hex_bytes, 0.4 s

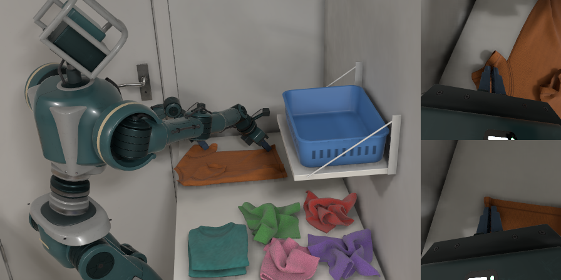R 127 1068 1877, 51 82 27, 46 0 -89, 4. L -104 1068 1921, 49 87 12, 22 1 -98, 5. Base. Camera 1845, -4 48 88, 100 8 0

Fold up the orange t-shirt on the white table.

800800800800800800F2280280A8017FC7F1801F56800800800
